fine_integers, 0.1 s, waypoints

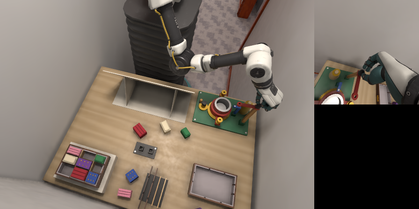R 541 -349 254, 0 0 -100, 99 -17 0, 11, tips 15 34 124, 23 62 125, 6 59 125, -10 40 66, -21 39 60. Base. Camera 268 -831 953, -17 41 -90, 93 37 -1
54115,-34926,25438,-23992,-20220,-29,1139,1493,3437,12430,2329,6208,12495,635,5944,12505,-975,4004,6589,-2143,3947,5965,0,0,0

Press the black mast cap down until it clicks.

54130,-34975,25480,-23992,-20261,-1,419,1492,3837,12430,2330,5857,12495,635,5436,12506,-979,4047,6578,-2103,3951,5939,1,20,-3
